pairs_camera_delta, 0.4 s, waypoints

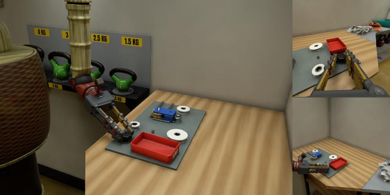R -72 108 805, 61 60 -52, -75 24 -61, 32. Base. Camera 1303, 2 -92 -39

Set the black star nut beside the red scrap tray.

position x=-1 y=+0 z=+0 rotation rx=+0.2 ry=-0.1 rz=+0.1 grip=+16 | base forward=+0 left=+0 turn_left=+0.0
